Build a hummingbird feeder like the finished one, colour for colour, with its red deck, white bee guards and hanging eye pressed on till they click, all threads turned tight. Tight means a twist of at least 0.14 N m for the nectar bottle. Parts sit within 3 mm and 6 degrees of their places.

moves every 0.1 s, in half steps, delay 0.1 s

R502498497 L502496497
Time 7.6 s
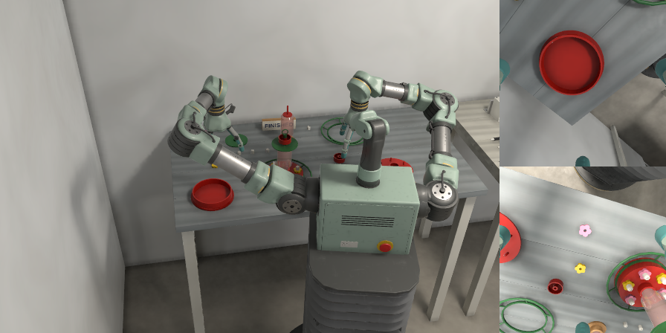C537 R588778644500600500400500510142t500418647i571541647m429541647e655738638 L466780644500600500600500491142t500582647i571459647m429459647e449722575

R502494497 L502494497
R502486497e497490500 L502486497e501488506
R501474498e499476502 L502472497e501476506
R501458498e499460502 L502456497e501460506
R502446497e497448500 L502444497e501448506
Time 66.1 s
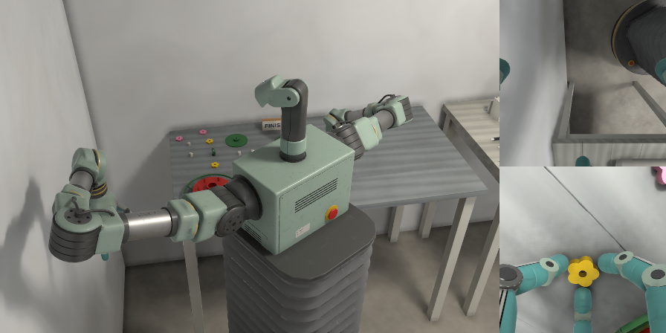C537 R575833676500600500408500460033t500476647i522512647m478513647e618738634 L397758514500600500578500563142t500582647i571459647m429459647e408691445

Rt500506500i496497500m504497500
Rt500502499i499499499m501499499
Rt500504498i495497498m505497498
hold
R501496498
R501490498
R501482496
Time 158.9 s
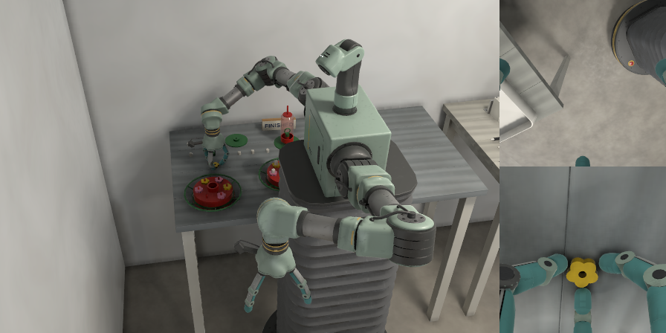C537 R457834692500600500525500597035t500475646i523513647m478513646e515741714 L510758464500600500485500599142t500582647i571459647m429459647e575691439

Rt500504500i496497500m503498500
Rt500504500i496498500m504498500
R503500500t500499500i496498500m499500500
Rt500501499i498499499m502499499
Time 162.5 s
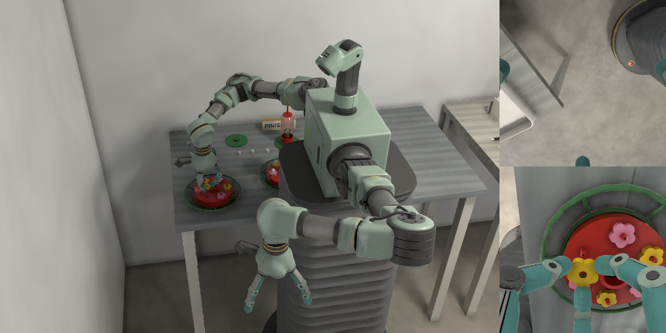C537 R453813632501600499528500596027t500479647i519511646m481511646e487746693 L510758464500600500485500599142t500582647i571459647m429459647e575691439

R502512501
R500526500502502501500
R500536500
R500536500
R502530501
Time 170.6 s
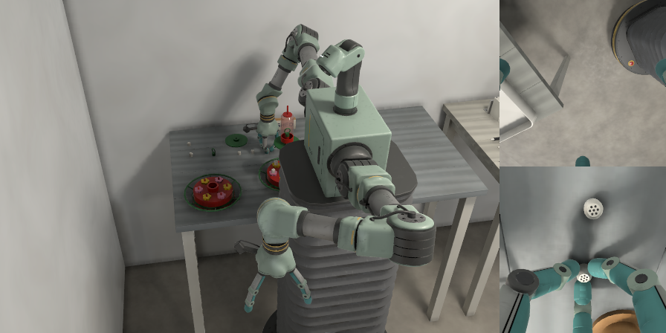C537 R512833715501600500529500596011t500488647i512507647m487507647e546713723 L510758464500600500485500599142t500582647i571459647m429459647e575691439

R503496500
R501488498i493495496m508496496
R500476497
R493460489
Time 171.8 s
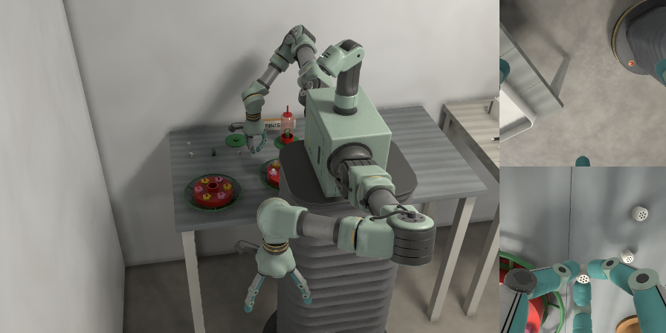C537 R496820696501600500529500596010t500488646i512507646m488507646e543714723 L510758464500600500485500599142t500582647i571459647m429459647e575691439

R419480399
R419480399
R419480399
R419480399e402562467
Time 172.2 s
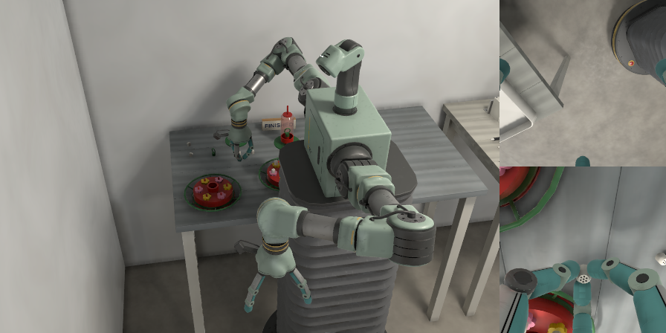C537 R482818679501600500529500596010t500488646i512507646m488507646e531725721 L510758464500600500485500599142t500582647i571459647m429459647e575691439

R420478400e399556460
R426480410
R434482419500502500500
R452486438
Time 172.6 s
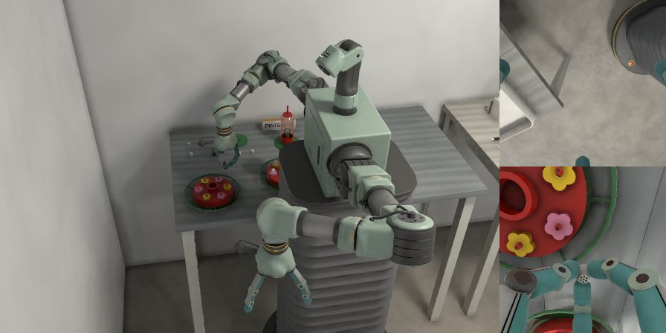C537 R469815664501600500529500596010t500488646i512507646m488507646e516735715 L510758464500600500485500599142t500582647i571459647m429459647e575691439

R468488457
R484492478
hold
hold
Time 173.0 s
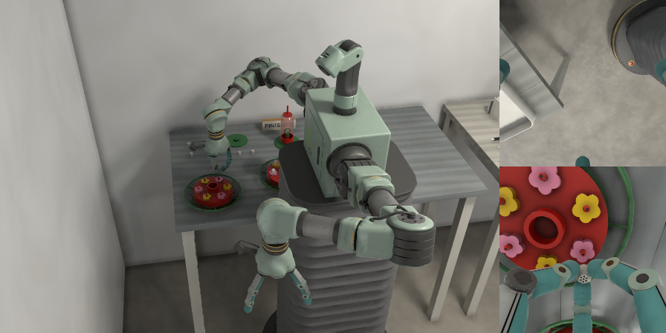C537 R464813656501600500529500596010t500488646i512507646m488507646e507739710 L510758464500600500485500599142t500582647i571459647m429459647e575691439

hold
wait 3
R502500501
hold
hold
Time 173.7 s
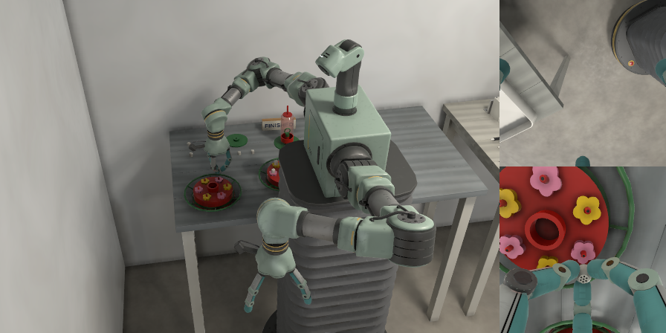C537 R463813656501600500529500596010t500488646i512507646m488507646e506739710 L510758464500600500485500599142t500582647i571459647m429459647e575691439

R502498501
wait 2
R502512501500494500500
R500524500500490500500
R500534500500486500500
R498532499499486502500
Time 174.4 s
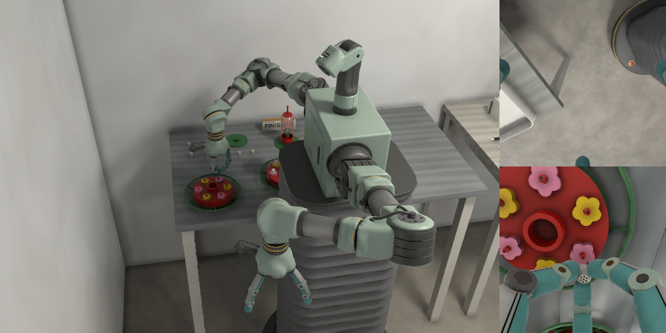C537 R463815657501600500527500596010t500488646i512507646m488507646e506740710 L510758464500600500485500599142t500582647i571459647m429459647e575691439

R500526500
R503520500500494500500
R503516500
R503514500
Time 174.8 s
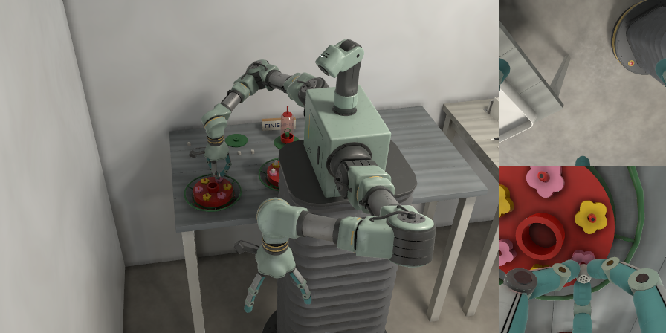C537 R463820656500600500521500598010t500488646i512507646m488507646e506742709 L510758464500600500485500599142t500582647i571459647m429459647e575691439

hold
hold
hold
hold
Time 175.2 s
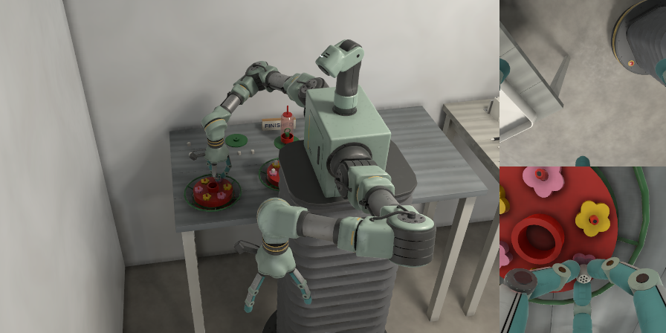C537 R463822656501600500521500598010t500488646i512507646m488507646e505743708 L510758464500600500485500599142t500582647i571459647m429459647e575691439

Rt500503498i496498498m504499498
Rt500499500i499500500m501500500
Rt500498500i501501500m499501500
Rt500497500i502501500m498501500
Rt500496500i503502500m496502500
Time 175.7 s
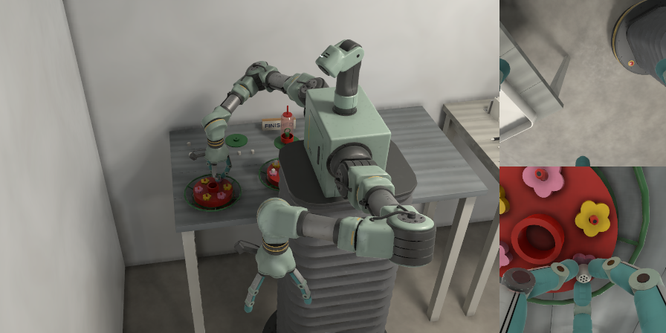C537 R463822656501600500521500598013t500486646i513508647m487507646e505743709 L510758464500600500485500599142t500582647i571459647m429459647e575691439

Rt500494500i505503500m495503500
Ri504502500m497502500
hold
hold
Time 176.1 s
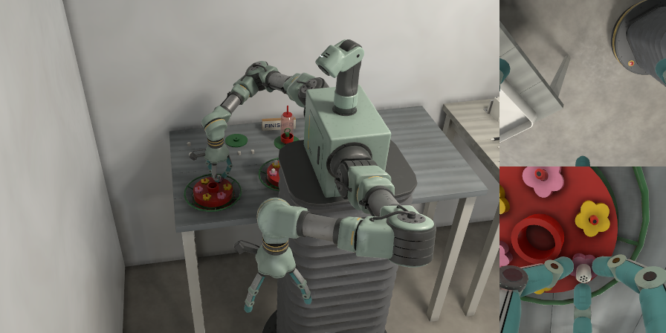C537 R463822656501600500521500598024t500480646i517510646m483510646e505743709 L510758464500600500485500599142t500582647i571459647m429459647e575691439

hold
R502492501
R502484501
R505470506
R512458517
R525456537
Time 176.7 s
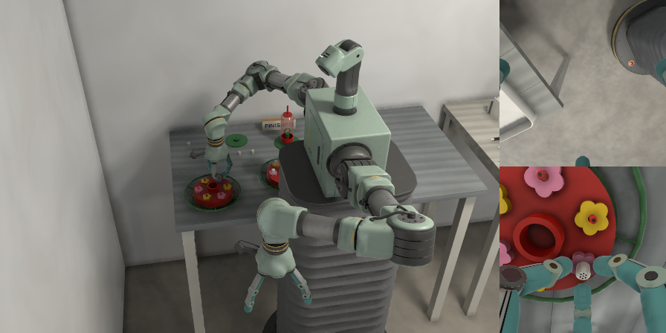C537 R463820657501600500521500598024t500480646i518510646m483510646e506742709 L510758464500600500485500599142t500582647i571459647m429459647e575691439

R537464559
R551482585
R561498601
R565510611
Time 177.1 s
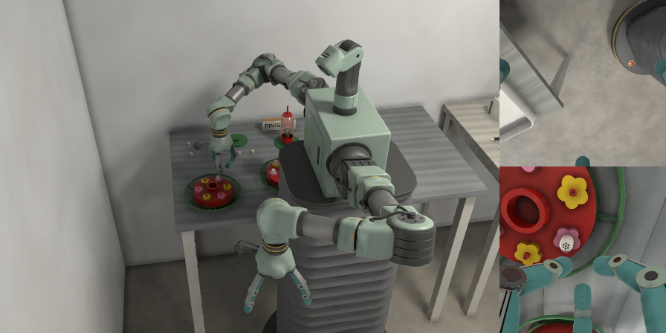C537 R468815664501600500521500598024t500480646i518510646m483510646e513736714 L510758464500600500485500599142t500582647i571459647m429459647e575691439

R569514614
R569516614
R569516614
R569516614
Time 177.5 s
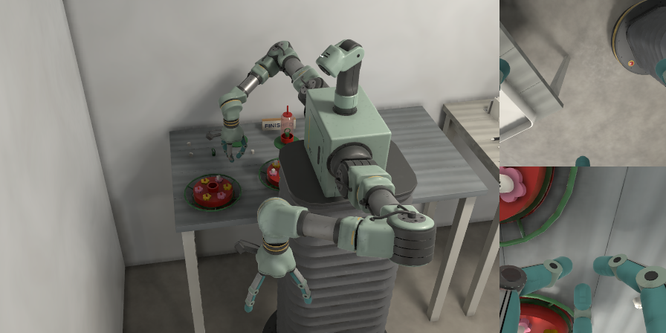C537 R478817683501600500521500598024t500480646i518510646m483510646e529727720 L510758464500600500485500599142t500582647i571459647m429459647e575691439

R567514616
R565514609
R561512601
R550510582
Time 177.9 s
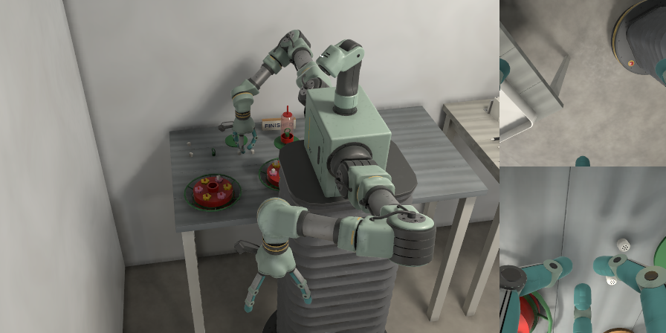C537 R489820701501600500521500598024t500480646i518510646m483510646e540718723 L510758464500600500485500599142t500582647i571459647m429459647e575691439

R536506561
R522504537
hold
hold
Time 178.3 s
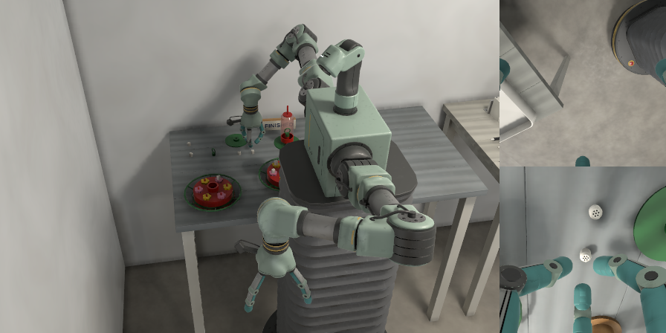C537 R495821713501600500521500598024t500480646i518510646m483510646e545713723 L510758464500600500485500599142t500582647i571459647m429459647e575691439

R504498501
hold
hold
hold
hold
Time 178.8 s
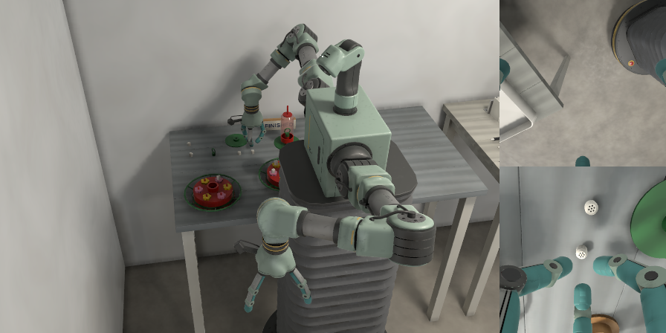C537 R496822714501600500521500598024t500480646i518510646m483510646e545713723 L510758464500600500485500599142t500582647i571459647m429459647e575691439

R501496498
hold
hold
R501498498
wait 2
R502520497t500499500m499501500
R502542497
R502558497
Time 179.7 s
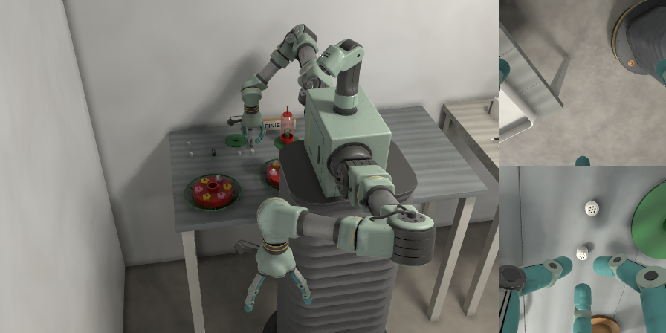C537 R496822713501600500521500598024t500480646i518510646m483510646e545713723 L510758464500600500485500599142t500582647i571459647m429459647e575691439

R501558498
R501542498
R503528500
hold
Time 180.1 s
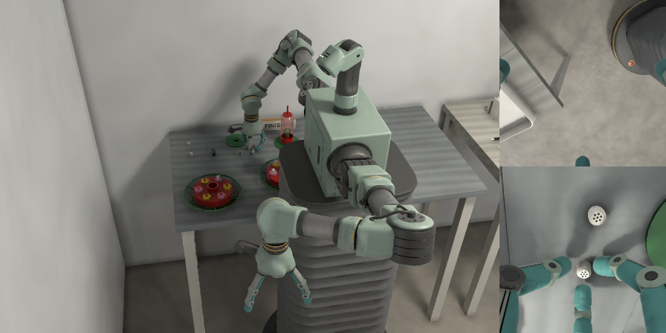C537 R496832713501600500521500598025t500479646i518510646m482511646e540719723 L510758464500600500485500599142t500582647i571459647m429459647e575691439

hold
hold
hold
Rt500504500i497498500m503498500
Ri496498500
